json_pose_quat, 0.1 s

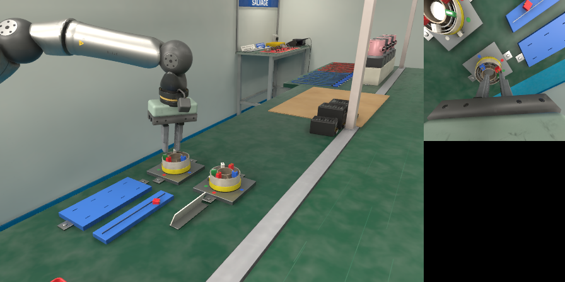R 518 -371 78, 0 14 -99, -88 48 7, 21. Base. Camera -23 -879 386, 76 53 -37, 57 -82 -1
{"arm": {"position": [0.518, -0.371, 0.078], "rotation": [0.036, -0.507, 0.859, 0.061], "gripper": 0.021}, "base": [0.000, 0.000, 0.000]}

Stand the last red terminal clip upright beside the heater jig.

{"arm": {"position": [0.499, -0.383, 0.079], "rotation": [0.056, -0.568, 0.816, 0.093]}}
